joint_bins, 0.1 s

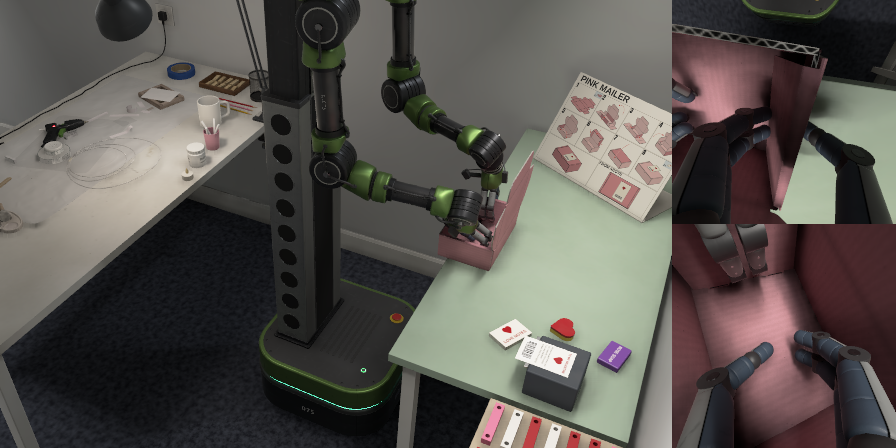R joints -10 -4 90 40 -100 14, 431 -26 824, 34 51 -79, 93 -31 20, 22, tips 0 -20 145, 12 19 147, -12 19 146. L joints -27 -3 96 -32 -102 -63, 425 102 827, 12 -12 -99, -3 99 -13, 25, tips 0 21 144, 12 -21 146, -12 -21 146. Torso joints 714. Base. Camera 803 -1580 2052, -37 71 -60, 89 46 0

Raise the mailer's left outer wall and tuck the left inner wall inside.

128 128 128 128 128 128 67 128 128 128 128 128 128 128 128 128 127 130 125 125 126 126 16 128 127 128 128 129 128 128 129 128 128 128 128 128
